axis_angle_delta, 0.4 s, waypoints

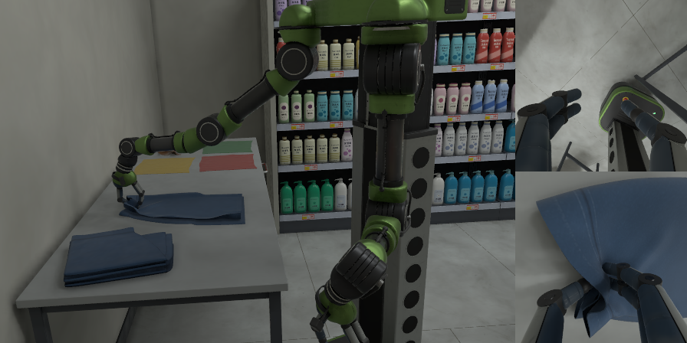R 578 -649 819, -21 7 -97, -91 35 22, 1, tips 0 -8 141, 12 10 144, -12 11 144. L 333 387 782, -6 7 -100, 34 -94 -8, 56, tips 0 37 145, 12 -36 147, -12 -36 147. Base. Camera 810 1070 1452, -39 -87 -30, -91 42 -4

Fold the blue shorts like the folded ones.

right position: -2.5 0.9 3.1; rotation: -0.67 -0.74 -0.01 0.9; gripper: 0.0; thumb: 0.0 1.8 -1.0; index: 0.0 -1.6 -0.7; middle: 0.0 -1.7 -0.7
left position: 0.0 0.0 0.0; gripper: 5.6; thumb: 0.0 0.0 0.0; index: 0.0 0.0 0.0; middle: 0.0 0.0 0.0
base: 0.0 0.0 0.0
